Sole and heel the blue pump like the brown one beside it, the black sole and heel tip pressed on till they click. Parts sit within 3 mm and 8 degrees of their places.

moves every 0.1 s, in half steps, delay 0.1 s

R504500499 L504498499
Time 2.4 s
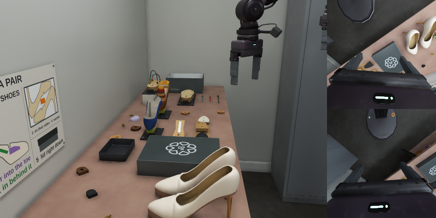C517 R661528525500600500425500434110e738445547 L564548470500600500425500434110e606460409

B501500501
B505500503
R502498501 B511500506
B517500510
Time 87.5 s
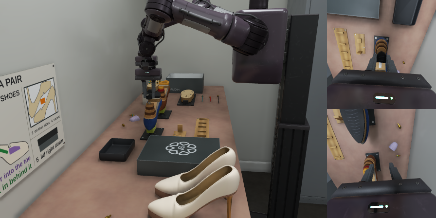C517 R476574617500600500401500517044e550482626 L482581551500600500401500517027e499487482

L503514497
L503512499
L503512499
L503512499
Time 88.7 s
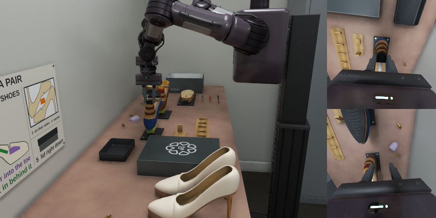C517 R477573616500600500401500517044e549482626 L482586551499600501401499516028e498490483

L501538496
hold
hold
L501526496
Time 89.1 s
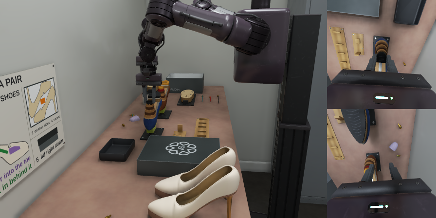C517 R477574616500600500401500517044e549483625 L482586551499600501401499516028e498490483

L501516496
L501506496
L501498496
L501496496
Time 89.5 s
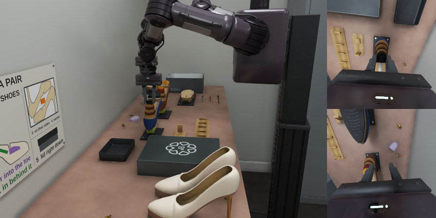C517 R476574617500600500401500517044e549483625 L482586551499600501401499516028e498490483

L501494496
L501492498
hold
hold
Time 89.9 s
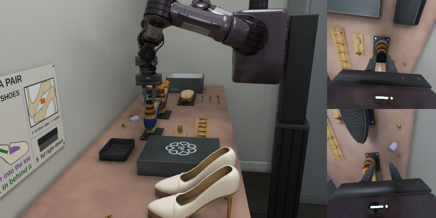C517 R476574617500600500401500517044e550482626 L482586551500600501401499516028e498490482

L501492498498500499519
hold
hold
hold
hold
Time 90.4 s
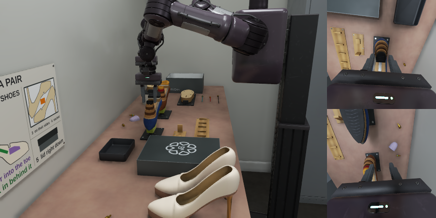C517 R476574616500600500401500517044e550482626 L482585551500600500401500516047e498490483

L503500499
R514494496 L504492499
R535484491 L507476498
R568476485 L530452497e509474491
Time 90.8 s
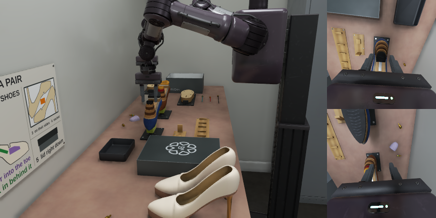C517 R479572616500600500401500517044e552480628 L482583551500600500401500516047e499488482

R609472475 L575432496e518454485
R634474471 L612430493500500500500e525444483
R641478469 L628440494e528444491
R628486471 L633454492e528448499
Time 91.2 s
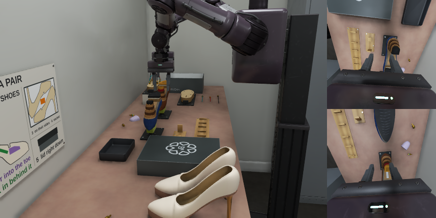C517 R506567610499600500401499517044e570475642 L503569550499600500401499516047e504477478

R608494475 L632462491e522462505
R578502480 L623470492e513476511
R549506487 L606480491e509486518
R525506494 L580490493e504492518
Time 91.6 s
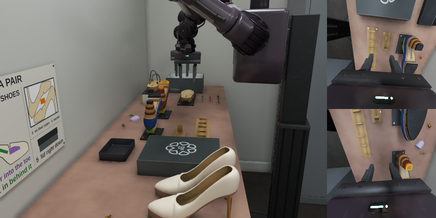C517 R524567606499600500401499517044e581475649 L529562548499600500401499516047e508470480

L552500496
R503500497 L528504497
L513502498
hold
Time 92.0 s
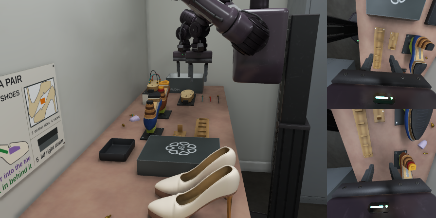C517 R525568606500600500401500517044e581476649 L536563548500600500401500516047e508470483

hold
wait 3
R499498497
hold
hold
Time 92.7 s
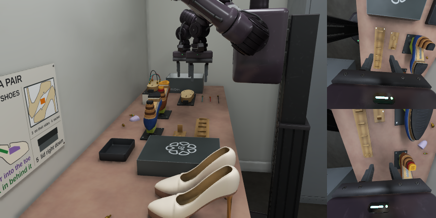C517 R525567606500600500401500517044e581476649 L537563548500600500401500516047e508470483

hold
hold
hold
hold
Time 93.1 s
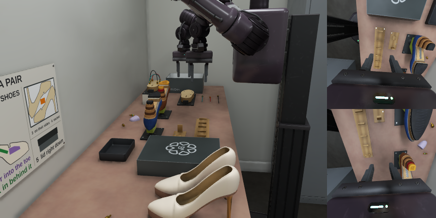C517 R525567606500600500401500517044e581476649 L537563548500600500401500516047e508470483

hold
hold
hold
hold
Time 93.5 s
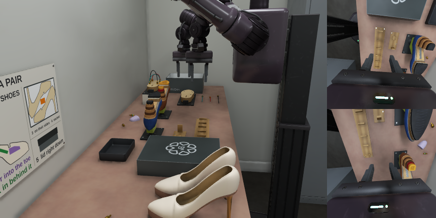C517 R525567606500600500401500517044e581476649 L537563548500600500401500516047e508470483

done
